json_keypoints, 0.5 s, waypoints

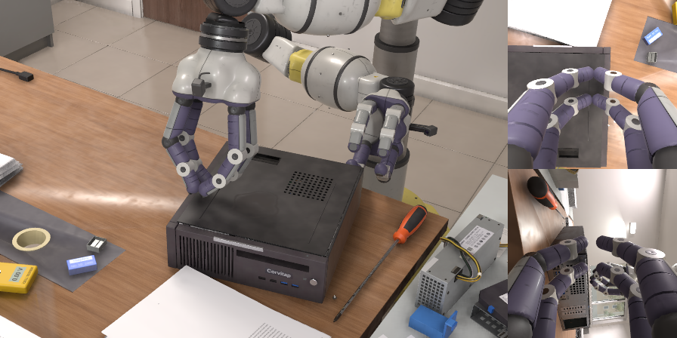R 730 322 102, 94 32 11, -10 -3 99, 14, tips 29 -20 235, 29 20 234, -29 20 234, -29 -22 236. L 1043 166 142, 32 11 -94, 33 -94 0, 0, tips 29 14 234, 29 -9 234, -29 -12 233, -29 11 233. Camera 1924 924 930, -67 -50 -55, -61 79 2
{"right": {"points": [617.1, 283.8, 89.3, 731.8, 322.8, 85.6, 728.3, 321.6, 119.3], "thumb": [29.4, -19.8, 234.6], "index": [29.5, 19.7, 234.2], "middle": [-29.5, 19.8, 234.4], "ring": [-29.5, -22.3, 235.9]}, "left": {"points": [1004.3, 152.2, 254.9, 1046.3, 156.3, 142.1, 1039.8, 175.2, 142.1], "thumb": [29.1, 13.5, 233.6], "index": [29.5, -9.3, 234.0], "middle": [-29.5, -12.3, 233.2], "ring": [-29.5, 11.3, 233.4]}}

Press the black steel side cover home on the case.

{"right": {"points": [617.3, 283.9, 87.0, 732.0, 323.0, 83.4, 728.5, 321.8, 116.8], "index": [29.5, 19.4, 234.1], "middle": [-29.5, 20.4, 234.5], "ring": [-29.5, -20.9, 235.1]}, "left": {"points": [1033.7, 230.4, 252.3, 1088.0, 238.8, 145.1, 1081.4, 257.9, 145.2], "thumb": [29.1, 11.7, 232.7], "index": [29.5, -6.6, 233.3], "middle": [-29.5, -10.7, 233.1], "ring": [-29.5, 8.8, 233.0]}}
